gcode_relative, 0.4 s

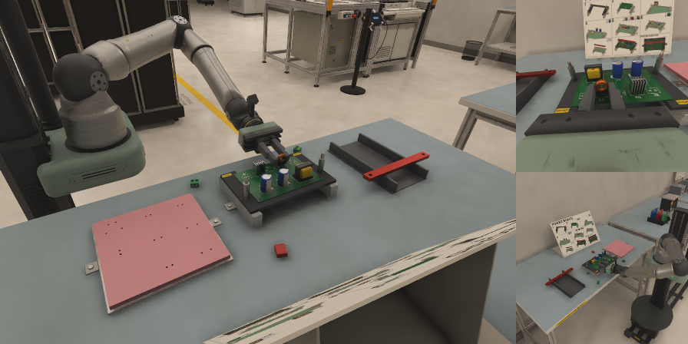R 415 -325 61, 0 -98 -18, -100 0 0, 25. Base. Camera 31 -851 460, 43 70 -56, 86 -51 2

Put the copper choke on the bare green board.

G91 G1 X3.7 Y0.3 Z-0.4 A0.0 B0.0 C0.0 S19.9
